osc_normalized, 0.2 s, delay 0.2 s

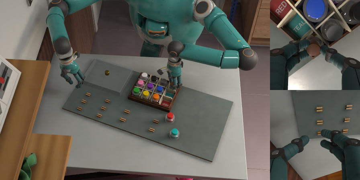R 596 -179 145, -1 8 -100, -5 100 8, 21, tips 0 -20 145, 12 19 146, -12 18 146. L 343 199 64, 0 -1 -100, -66 -75 0, 19, tips 0 17 145, 12 -18 146, -12 -18 146. Base. Camera 1479 630 1577, -53 -30 -79, -45 89 -3

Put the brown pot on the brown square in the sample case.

[0.000, 0.000, 0.000, 0.000, 0.000, 0.000, 0.65, 0.000, 0.000, 0.000, 0.000, 0.000, 0.000, 0.000, 0.000, 0.000, -0.004, -0.001, 0.001, 0.000, 0.000, 0.000, 0.58, 0.000, 0.021, 0.003, 0.000, -0.016, 0.001, 0.000, -0.017, 0.002, 0.000, 0.000, 0.000]
